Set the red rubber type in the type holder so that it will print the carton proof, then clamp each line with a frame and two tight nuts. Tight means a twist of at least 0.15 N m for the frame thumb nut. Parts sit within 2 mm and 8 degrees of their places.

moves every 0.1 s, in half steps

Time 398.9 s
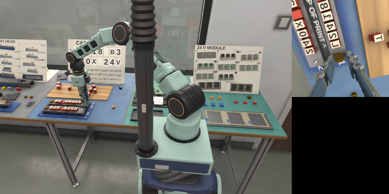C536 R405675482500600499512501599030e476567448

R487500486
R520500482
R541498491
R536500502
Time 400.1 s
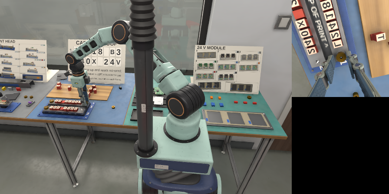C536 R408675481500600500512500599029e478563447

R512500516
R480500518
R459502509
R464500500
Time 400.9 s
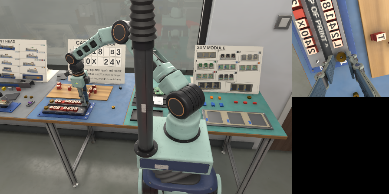C536 R408675481500600500512500599030e478563447

R513500514
R480500518
R459500509
R464500498
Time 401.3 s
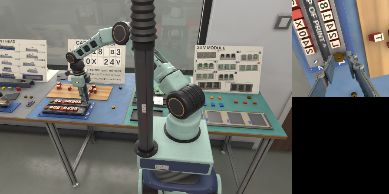C536 R405675482500600499512501599030e476566448

R487500486
R522500482
R541500491
R536500502
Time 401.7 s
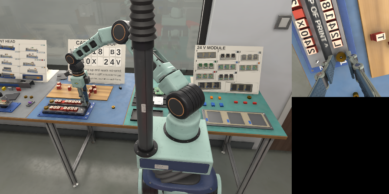C536 R407675481500600501512499599030e478563447

R512498516
R480500518
R460502511
R475500503
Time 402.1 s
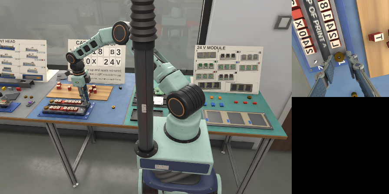C536 R406675482500600500512500599029e476566448

R503500494
R513500493
hold
hold
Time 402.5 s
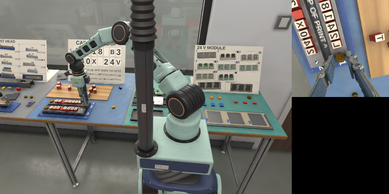C536 R406675482500600500512500599029e477565447

hold
R489500495
R483500492
R505500491
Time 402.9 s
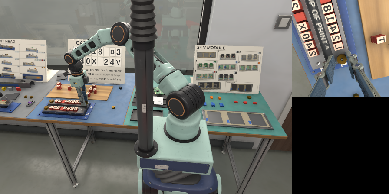C536 R405675481500600500512500599029e476566447

R533500494
R536500502
R514500514
R480500518
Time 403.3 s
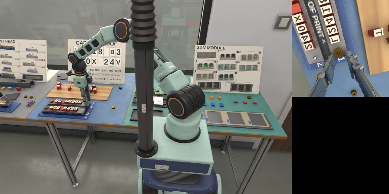C536 R409675482500600500512500599029e479563447

R459502509
R464502498
R489500487
R520498482e518478500
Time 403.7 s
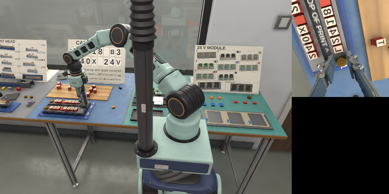C536 R404675481500600500512500599029e475567447

R541498491
R536500502
R512500516
R478502520
